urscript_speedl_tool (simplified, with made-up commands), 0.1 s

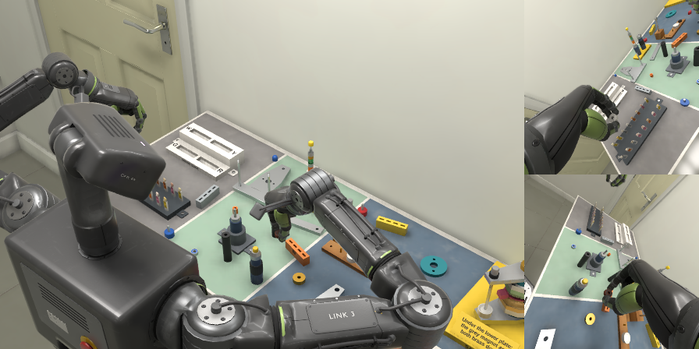R 1 994 1051, -1 100 4, -43 -4 90, 4, tips 16 34 124, 16 59 126, 6 45 63, -10 43 56, -22 42 51. L -343 926 1330, 7 100 2, -92 7 -39, 10, tips 14 -34 124, 23 -59 125, 6 -60 125, -10 -43 56, -22 -42 51. Base. Camera 1926, -2 62 78, 100 3 0

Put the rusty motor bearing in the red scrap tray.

right: speedl(in_tool([-0.065, -0.225, -0.002, 0.02, 0.00, -0.08]), a=5)
right: rq_move(254)
right: set_thumb([0.000, 0.000, 0.000])
right: set_index([0.000, 0.000, 0.000])
right: set_middle([0.000, 0.000, 0.000])
right: set_ring([0.000, 0.000, 0.000])
right: set_little([0.000, 0.000, 0.000])
left: speedl(in_tool([0.000, 0.000, 0.000, 0.00, 0.00, 0.00]), a=5)
left: rq_move(255)
left: set_thumb([0.000, 0.000, 0.000])
left: set_index([0.000, 0.000, 0.000])
left: set_middle([0.000, 0.000, 0.000])
left: set_ring([0.000, 0.000, 0.000])
left: set_little([0.000, 0.000, 0.000])
set_base([0.000, 0.000, 0.00])
